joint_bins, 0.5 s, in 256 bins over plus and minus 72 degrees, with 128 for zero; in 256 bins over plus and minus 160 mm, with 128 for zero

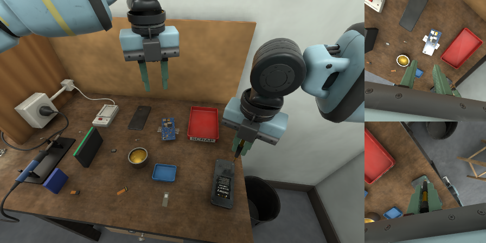R joints 140 30 -98 107 102 -85 -81, 483 -99 87, -1 1 -100, -39 -92 0, 12. L joints 142 25 -88 82 104 -101 79, 567 122 196, 0 0 -100, 35 -94 0, 32. Torso joints 268. Base. Head 8 45. Camera 236 11 410, 70 10 -71, 14 -99 0

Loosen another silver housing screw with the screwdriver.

134 127 121 128 132 133 230 0 128 128 128 128 128 128 128 75 128 128 128 128 128 128
